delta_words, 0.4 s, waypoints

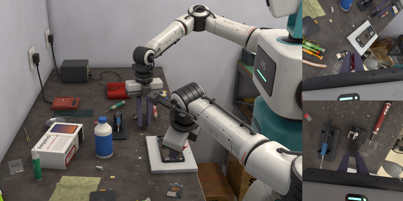R -19 612 1178, 1 100 0, 97 -1 24, 23. L 72 519 826, -5 84 54, 42 -47 77, 11. Base. Camera 646, 0 41 91, 100 -1 0

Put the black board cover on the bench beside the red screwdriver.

R left 3 down 16 away 5 tipaway 0 close 4 L right 0 close 11 B500500500
